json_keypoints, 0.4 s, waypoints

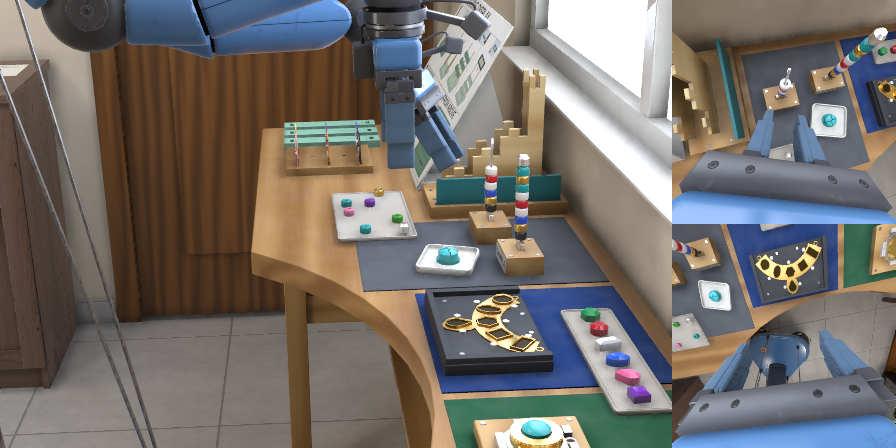R 566 -2 228, 1 1 -100, 28 -96 0, 94. L 572 316 120, 53 -5 -85, -9 -100 0, 30. Base. Camera 804 -1115 553, -25 90 -35, 97 26 -3
{"right": {"points": [564.5, -2.9, 347.5, 550.4, 52.9, 227.8, 582.1, -56.5, 227.3]}, "left": {"points": [508.5, 321.5, 221.1, 570.2, 290.9, 119.7, 574.5, 341.1, 119.7]}, "base": [0.0, 0.0, 0.000]}

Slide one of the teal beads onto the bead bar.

{"right": {"points": [564.5, -2.9, 347.5, 550.5, 52.9, 227.8, 582.2, -56.6, 227.3]}, "left": {"points": [396.8, 287.9, 158.1, 458.6, 257.3, 56.7, 462.9, 307.5, 56.8]}}
